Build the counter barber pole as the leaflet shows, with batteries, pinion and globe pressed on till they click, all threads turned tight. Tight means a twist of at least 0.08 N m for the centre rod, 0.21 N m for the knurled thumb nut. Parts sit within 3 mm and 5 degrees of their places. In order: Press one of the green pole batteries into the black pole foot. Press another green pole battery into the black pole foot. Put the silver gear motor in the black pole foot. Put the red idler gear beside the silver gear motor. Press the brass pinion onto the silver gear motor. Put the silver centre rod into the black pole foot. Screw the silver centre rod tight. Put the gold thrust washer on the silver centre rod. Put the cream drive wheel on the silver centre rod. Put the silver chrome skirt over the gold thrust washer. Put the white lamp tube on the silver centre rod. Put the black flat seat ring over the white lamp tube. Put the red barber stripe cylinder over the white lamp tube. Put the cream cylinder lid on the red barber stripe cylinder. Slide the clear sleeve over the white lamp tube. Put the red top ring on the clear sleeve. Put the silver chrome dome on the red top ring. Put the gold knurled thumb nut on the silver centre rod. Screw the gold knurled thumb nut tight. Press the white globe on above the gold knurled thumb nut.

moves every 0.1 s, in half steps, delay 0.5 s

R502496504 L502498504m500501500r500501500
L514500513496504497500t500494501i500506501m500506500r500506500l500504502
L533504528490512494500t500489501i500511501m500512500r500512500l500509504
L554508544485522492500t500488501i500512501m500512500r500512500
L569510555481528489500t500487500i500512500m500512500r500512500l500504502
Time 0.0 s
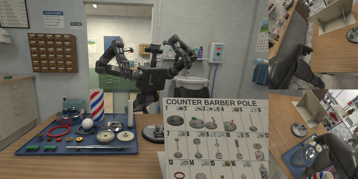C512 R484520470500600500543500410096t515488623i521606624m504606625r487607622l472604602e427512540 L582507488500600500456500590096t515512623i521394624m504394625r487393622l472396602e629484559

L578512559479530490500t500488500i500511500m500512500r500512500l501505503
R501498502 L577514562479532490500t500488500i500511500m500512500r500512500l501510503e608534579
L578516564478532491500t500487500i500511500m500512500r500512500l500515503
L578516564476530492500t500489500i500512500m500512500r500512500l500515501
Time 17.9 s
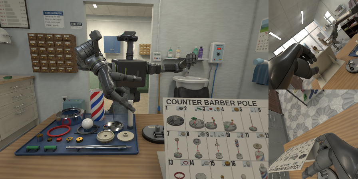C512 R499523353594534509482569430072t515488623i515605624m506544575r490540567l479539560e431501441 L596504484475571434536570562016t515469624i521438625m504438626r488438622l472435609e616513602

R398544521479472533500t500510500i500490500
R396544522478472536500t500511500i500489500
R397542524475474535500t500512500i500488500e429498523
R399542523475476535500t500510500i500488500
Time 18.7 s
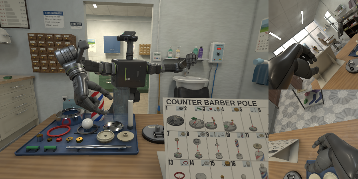C512 R466538360570568521485544411028t515515625i515572626m506544574r490540566l479539560e411502445 L596505484475571435536570562016t515469624i521438625m504438626r488438622l472435609e616513602

R400546524475484535500t500502500i499500500m500500499r500499500l500501500
R401546526475486535500t499503501m500500501r500500501
R403546525474486536500t499500502i499507502m500500501r500500501
R401548526474488536500t500508498i501492497m500500499r500501499l501500499
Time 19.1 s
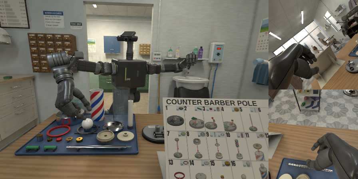C512 R446548364549585517489526404018t515522624i515566626m506544574r490540566l479539560e397503452 L596504484475571434536570562016t515469624i521438625m504438626r488438622l472435609e616513602

R401548526474490536500t500502500i500501500m500500499r500500499l500499500
R401548526474492536500m500500501r500500501
R401550526471494535500t500497501m500500501r500500501
R403550525472496533500
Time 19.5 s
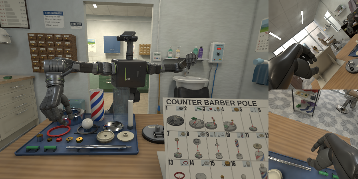C512 R429556368529595508493510401014t515526625i515565626m506544575r490540566l478540560e385507461 L596504484475571434536570562016t515469624i521438625m504438626r488438622l472435609e616513602

R405548526472498533500
R415544523474498529500
R430534518479500524500
R454522510486500516500
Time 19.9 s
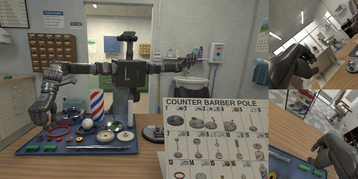C512 R407567373503599489499489401012t515528624i515566625m506544575r490540566l478539560e374513473 L596504484475571434536570562016t515469624i521438625m504438626r488438622l472435609e616513602

hold
R496502500
hold
hold
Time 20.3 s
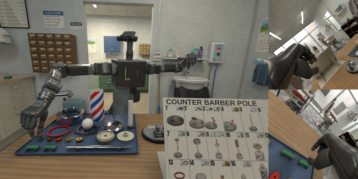C512 R392574376487596475503475403012t515528624i515566626m506544575r490540566l478539560e368517483 L596504484475571434536570562016t515469624i521438625m504438626r488438622l472435609e616513602

hold
hold
R503498501
hold
hold
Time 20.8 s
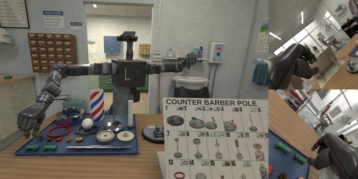C512 R389576377484595472504472404012t515528624i515566626m506544575r490540566l478539560e367517484 L596504484475571434536570562016t515469624i521438625m504438626r488438622l472435609e616513602

hold
R502520499
R504544498500502500500
R504558498
R504554498500502500500
R502544499500502500500
R501532502
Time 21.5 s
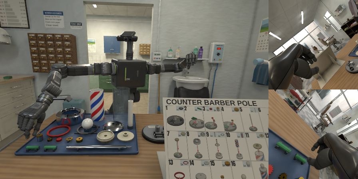C512 R389577377484595472504472404012t515528624i515566626m506544575r490540566l478539560e367517484 L596504484475571434536570562016t515469624i521438625m504438626r488438622l472435609e616513602

R503518501
hold
hold
Rt500503500i500497500
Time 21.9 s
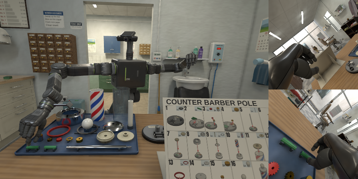C512 R390587377483595473503473404012t515528624i515566626m506544575r490540566l478539560e369517480 L596504484475571434536570562016t515469624i521438625m504438626r488438622l472435609e616513602

Rt500505500i500495500
Ri500494500
Rt501505500i501494500
Rt501504500i501494500
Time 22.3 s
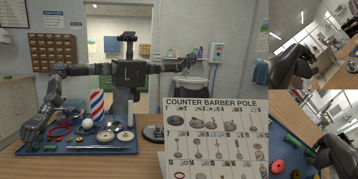C512 R390589377483595472503473404012t515528624i515566626m506544575r490540566l478539560e370517479 L596504484475571434536570562016t515469624i521438625m504438626r488438622l472435609e616513602

Rt500504500i500499500
Rt500503499i500495498
Rt501509497i502488496m500500498r500500498l501501498
R500498500t502515494i503482493m500500497r500500497
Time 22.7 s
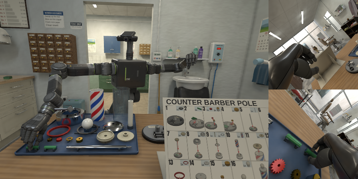C512 R390590377483595473503473404004t515533624i515561626m506544574r490540566l478539560e370517479 L596504484475571434536570562016t515469624i521438625m504438626r488438622l472435609e616513602

Rt502516494i503482493m500500497l501501497
Ri503482493m500500497r500500497
Rm500500497r500500497l501500498
Rm500500497r500500497l500500498
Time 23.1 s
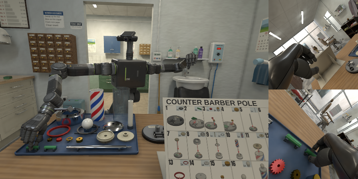C512 R390590377483595473503473404002t515534624i516559626m506544574r490540566l478539559e370517479 L596504484475571434536570562016t515469624i521438625m504438626r488438622l472435609e616513602

Rm500500497r500500497l500500498
hold
Rm500500497r500501497l500501498
R501486502
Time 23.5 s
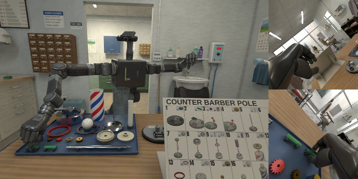C512 R390590377483595473503473404001t515535624i516558625m506544570r490540562l479540556e370517479 L596504484475571434536570562016t515469624i521438625m504438626r488438622l472435609e616513602

R501468502
R507448501502500499500m500500497r499501498l500501498
R521436502506500499500
R548442507512500501500
R584464515514500502500t501516494m500501499r500501499
R613488518516498501500
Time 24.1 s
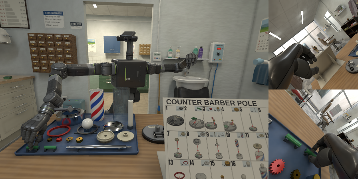C512 R390589377483595473503473404001t515535624i516558625m507544566r490541558l479541553e369517480 L596504484475571434536570562016t515469624i521438625m504438626r488438622l472435609e616513602

R623498520516500501500e534484444
R623500520516500501500e541478440
R624496522514500502500
R622498523514500502500
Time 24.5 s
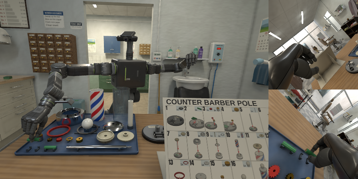C512 R398578378483596478502478402002t515535624i516558625m507545563r490542556l478542551e369516480 L595504484475571434536570562016t515469624i521438625m504438626r488438622l472435609e616513602

R622498523516500501500
R621498521516500501500
R621498521515498499500
R622498523515500499500e582480440
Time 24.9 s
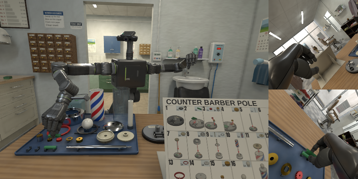C512 R421578382483598488503488401002t515535624i516558625m507545563r490542556l478542551e377513469 L596504484475571434536570562016t515469624i521438625m504438626r488438622l472435609e616513602

R622498523516500501500e586478444
R622498523514500502500e598480445
R621498521514498502500
R621498521515500499500
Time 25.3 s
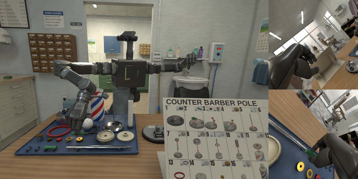C512 R441578386483598496503497400002t515535624i516558625m507545563r490542556l478542551e389510457 L596504484475571434536570562016t515469624i521438625m504438626r488438622l472435609e616513602

R619498522515500499500
R620498524516500501500
R620498524514498502500
R620498524513498500500
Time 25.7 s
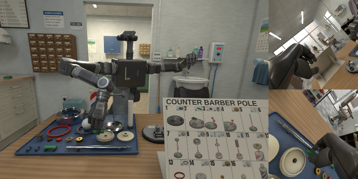C512 R467578391482598507503508400002t515535624i516558625m507545563r490542556l478542551e406507447 L596504484475571434536570562016t515469624i521438625m504438626r488438622l472435609e616512602

R617498523513500500500t503516495r500501500
R619498522513500500500
R619500522513500500500
R617498523513500500500
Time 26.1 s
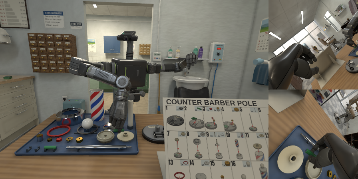C512 R490578395482597517503518402002t515535624i516558625m507545563r490542556l478542551e427507441 L596504484475571435536570562016t515469624i521438625m504438626r488438622l472435609e616512602

R610498522513500500500
R591506519511500499500
R558520513509500500500
R525526505
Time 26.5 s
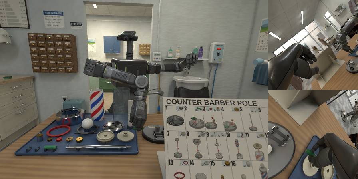C512 R511578399482595525503526404002t515535624i516558625m507545563r490543556l478542551e449509440 L596505484475571434536570562016t515469624i521438625m504438626r488438622l472435609e616512602

R507514501
hold
hold
hold
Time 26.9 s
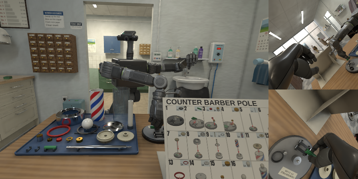C512 R531579403481592533503534406002t515535624i516558625m507545563r490543556l478542551e469513444 L596505484475571434536570562016t515469624i521438625m504438626r488438622l472435609e616512602

hold
hold
R496498500
R494498501
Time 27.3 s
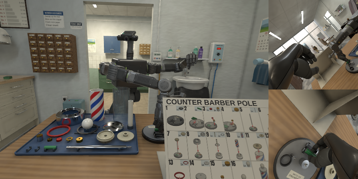C512 R533582403481592535503536407002t515535624i516558625m507545563r490543556l478542551e470515445 L596504484475571434536570562016t515469624i521438625m504438626r488438622l472435609e616512602

hold
hold
hold
R498506501502498499500
R496512502
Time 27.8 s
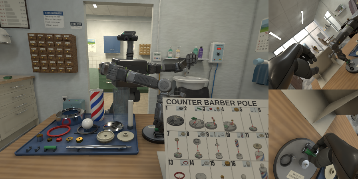C512 R533582403481592534503536407002t515535624i516558625m507545563r490543556l478542551e470515445 L596505484475571434536570562016t515469624i521438625m504438626r488438622l472435609e616512602

R496516502
R496512502
R498508501
hold
hold
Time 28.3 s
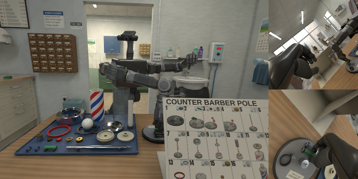C512 R532583403481592535504536407002t515535624i516558625m507545563r490543556l478542551e470515445 L596504484475571434536570562016t515469624i521438625m504438626r488438622l472435609e616512602

Rt501513496i502487496
Rt500504499i501496499
R496498502498500501500t500499500i500501500
Rt500499500i500501500
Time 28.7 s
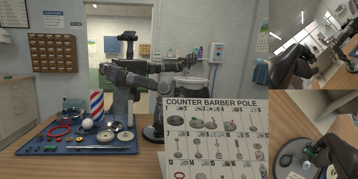C512 R532585403481592535504536407002t516534624i516558625m507545563r490543556l478542551e470516445 L596505484475571434536570562016t515469624i521438625m504438626r488438622l472435609e616512602

R496496502496500500500t500498500i499502500
R497492504488500499500t500498500i499502500
R498486505480500497500t500502500i501497499m499498511r500497510l501497508
R499482507476500497500t500508498i501491497m500498510r500497509
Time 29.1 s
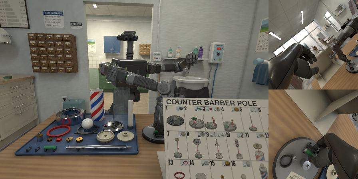C512 R532585403481592534504536407004t515533624i516559626m507545563r490543556l478542551e470516445 L596505484475571434536570562016t515469624i521438625m504438626r488438622l472435609e616512602

R498482505474500498500t500512497i502486496m500499505r500499504l500499504
R498484505477500498500t501513496i502486495m500500497r500500497l501501498
R497490504484500499500t501504499i501495499m500500497r500500497
Rt500499500i500499500m500500497r500500497l501501498
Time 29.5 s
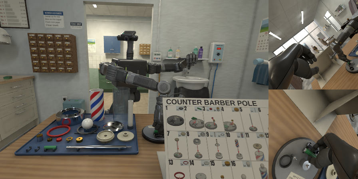C512 R532584403481594528504530405005t516533624i515561626m507544565r490542558l478541553e468515444 L596505484475571434536570562016t515469624i521438625m504438626r488438622l472435609e616512602

R498498501t500501500i500498500m500501498r500501498l500501498
Rt499498502i499502502m500500506r500500505l500499504
Rt500500502i500500502l500499505
Rt500502501i500498501
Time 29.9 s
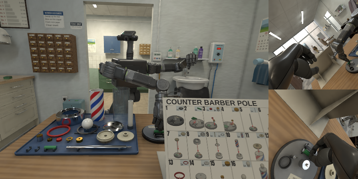C512 R532582403482597514505515401000t516541622i517552623m506543569r490540561l479540556e465511443 L596504484475571434536570562016t515469624i521438625m504438626r488438622l472435609e616512602

Rt500504500
R498502501t500504499i501495498
R498506501t501509497i502489496m500500498r500500498l500500498
R498510501t500506498i501493498m500500497r500500497
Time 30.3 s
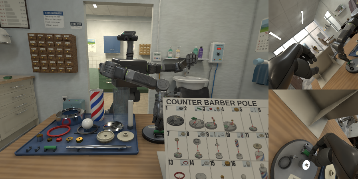C512 R533582403482597513504514401000t515538624i516554626m507543574r490540565l479539559e465511443 L596505484475571434536570562016t515469624i521438625m504438626r488438622l472435609e616512602

R496512502t501509497i502490497m500500497l500500497
R496512502t501511496i502487495m500500497r500500497
R496514502t501508497i502490496m500500497r500500497l501501498
R497516504t501507498i501492497m500500497l501501498
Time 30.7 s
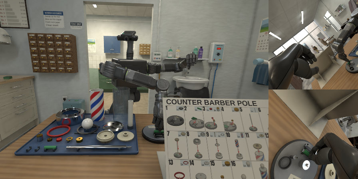C512 R533582403482598513504514401000t515541624i517552626m507543573r490541565l479539558e465511443 L596504484475571434536570562016t515469624i521438625m504438626r488438622l472435609e616512602

R495516503r500501498l500501498
R496516505t501509497i501491497m500501498
R497516504t502510497i502489496
Rt502511496i502488495m500501498r499501499l500500499
